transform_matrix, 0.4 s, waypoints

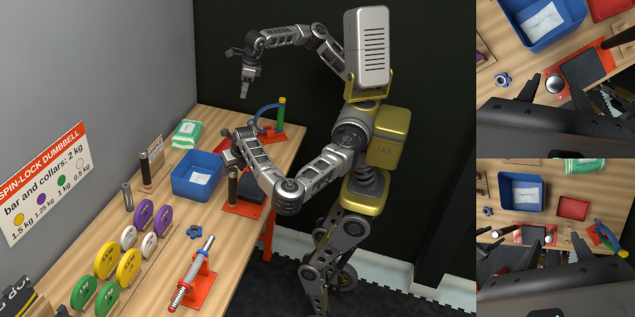R 490 4 372, 16 6 -98, 34 -94 0, 58. L 420 261 192, 26 -22 -94, -64 -77 0, 58. Base. Camera -42 1367 1183, 29 -73 -62, -92 -39 2
right matrix: 0.926 0.342 0.162 0.490 0.337 -0.940 0.060 0.004 0.173 -0.001 -0.985 0.372; gripper: 0.058
left matrix: 0.722 -0.640 0.263 0.420 -0.601 -0.768 -0.220 0.261 0.343 0.000 -0.939 0.192; gripper: 0.058
base: 0.000 0.000 0.000

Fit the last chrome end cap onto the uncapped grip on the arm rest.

right matrix: 0.926 0.342 0.162 0.489 0.337 -0.940 0.060 0.004 0.173 -0.001 -0.985 0.372
left matrix: 0.722 -0.640 0.263 0.397 -0.602 -0.768 -0.219 0.280 0.342 0.000 -0.940 0.250
